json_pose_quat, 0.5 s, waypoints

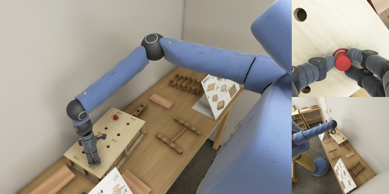R 689 285 137, -2 1 -100, -85 52 2, 15, tips 0 -19 175, 15 20 178, -15 18 177. Base. Camera 45 472 1083, 56 -49 -67, -70 -72 -5
{"arm": {"position": [0.689, 0.285, 0.137], "rotation": [0.007, 0.488, -0.873, -0.007], "gripper": 0.015, "thumb": [0.000, -0.019, 0.175], "index": [0.015, 0.020, 0.178], "middle": [-0.015, 0.018, 0.177]}, "base": [0.000, 0.000, 0.000]}

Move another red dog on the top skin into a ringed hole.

{"arm": {"position": [0.689, 0.286, 0.137], "rotation": [0.006, 0.488, -0.873, -0.007], "gripper": 0.017, "thumb": [0.000, -0.020, 0.175], "index": [0.015, 0.021, 0.178], "middle": [-0.015, 0.020, 0.177]}, "base": [0.000, 0.001, 0.000]}
